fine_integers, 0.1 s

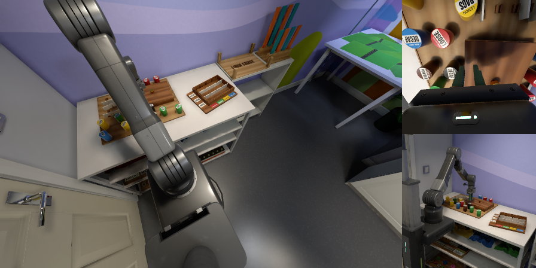R 629 22 93, 0 -1 -100, 100 5 0, 20. Base. Camera -107 -30 720, 46 -23 -86, -44 -90 0
62915,2166,9321,21604,22766,-64,2008,0,0,0

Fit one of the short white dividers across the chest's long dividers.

63880,7563,9349,21830,22569,-32,2008,0,0,1
